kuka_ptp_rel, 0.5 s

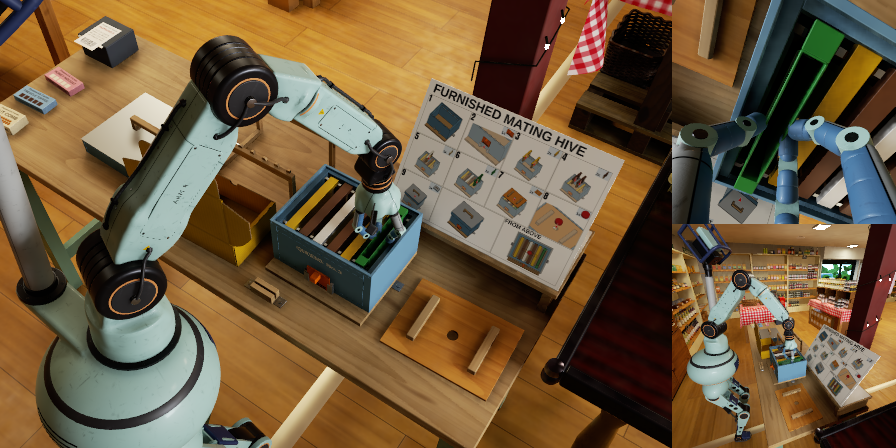R joints 20 28 106 -1 36 -109, 453 -182 151, 4 -7 -100, 0 100 -7, 15, tips 0 -26 147, 12 6 143, -3 7 145. Torso joints 291. Base. Camera -295 -681 1284, 48 40 -78, 64 -77 0

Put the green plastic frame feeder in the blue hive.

PTP_REL {A1 0.31, A2 0.13, A3 0.78, A4 0.92, A5 -1.50, A6 -0.90}
GRIP(0.0)
